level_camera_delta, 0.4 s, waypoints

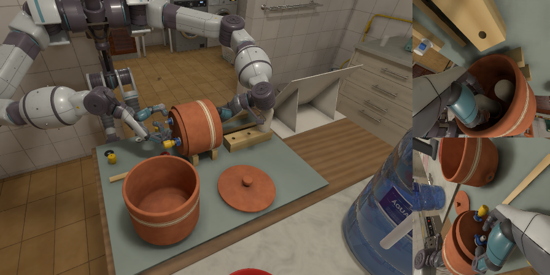R -125 503 684, 92 6 39, 20 79 -58, 29, tips 24 24 134, 25 93 136, 9 54 92. L -14 501 727, -95 -12 -30, 27 -80 -54, 41, tips 22 -28 153, 30 -88 154, 6 -90 154. Base. Camera 656, 1 64 77, 100 -2 0

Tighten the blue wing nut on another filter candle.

R477499490500500500510t497491515i497508514m500501499 L500500500500500500485t502473493i499518495m500511496 B500500500
